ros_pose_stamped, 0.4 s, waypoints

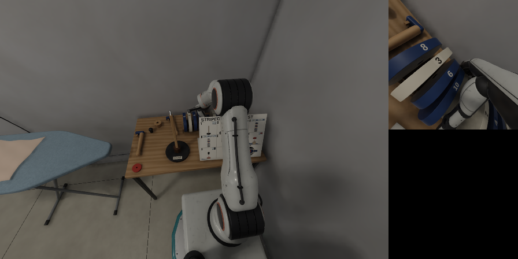R 737 -15 54, -14 -19 -97, 98 11 -16, 136, tips 21 -34 164, 30 164 167, 6 165 168, -18 166 162, -40 157 139. Base. Camera 19 147 809, 64 -8 -77, -13 -99 0
pose: {position: {x: 0.7374, y: -0.0146, z: 0.0542}, orientation: {x: 0.655, y: 0.746, z: -0.119, w: 0.010}}
gripper: {position: 0.1363}
thumb: {thumb_x: 0.0211, thumb_y: -0.0336, thumb_z: 0.1644}
index: {index_x: 0.0299, index_y: 0.1637, index_z: 0.1672}
middle: {middle_x: 0.0060, middle_y: 0.1650, middle_z: 0.1680}
ring: {ring_x: -0.0176, ring_y: 0.1658, ring_z: 0.1625}
little: {little_x: -0.0397, little_y: 0.1568, little_z: 0.1392}
base: {forward: 0.0000, left: 0.0000, turn_left: 0.000}

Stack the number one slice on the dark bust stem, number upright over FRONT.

pose: {position: {x: 0.7494, y: -0.0149, z: 0.0537}, orientation: {x: 0.655, y: 0.746, z: -0.118, w: 0.012}}
thumb: {thumb_x: 0.0213, thumb_y: -0.0395, thumb_z: 0.1613}
index: {index_x: 0.0299, index_y: 0.1513, index_z: 0.1748}
middle: {middle_x: 0.0061, middle_y: 0.1534, middle_z: 0.1743}
ring: {ring_x: -0.0176, ring_y: 0.1517, ring_z: 0.1715}
little: {little_x: -0.0399, little_y: 0.1490, little_z: 0.1446}
base: {forward: 0.0000, left: -0.0001, turn_left: 0.000}
